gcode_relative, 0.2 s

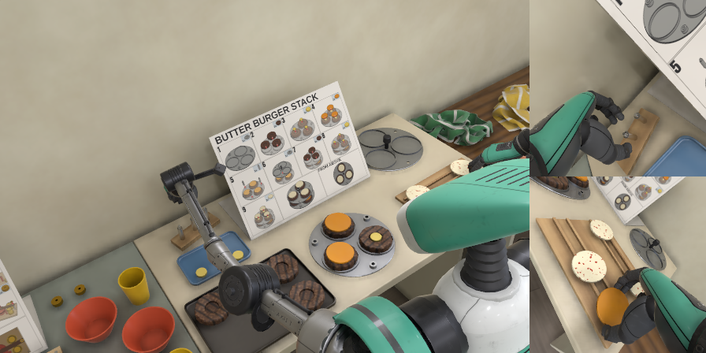R 446 -465 29, 0 0 -100, 83 56 0, 65, tips 15 7 124, 24 86 125, 6 87 125, -10 40 63, -22 39 57. L 754 300 94, -1 0 -100, -98 18 1, 39, tips 15 -16 124, 24 -69 125, 6 -70 125, -10 -40 66, -21 -39 60. Base. Camera -290 501 1038, 71 -29 -64, -46 -88 -11

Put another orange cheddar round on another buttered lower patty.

T1 G91 G1 X0.0 Y0.0 Z0.0 A0.0 B0.0 C0.0 S49.4
T1 M100 (ring) 0.0 0.0 -1.8
T2 G91 G1 X-0.2 Y0.2 Z-4.7 A0.0 B0.0 C0.0 S27.2
T2 M100 (thumb) 0.0 -7.8 0.1
T2 M100 (middle) 0.0 3.8 0.1
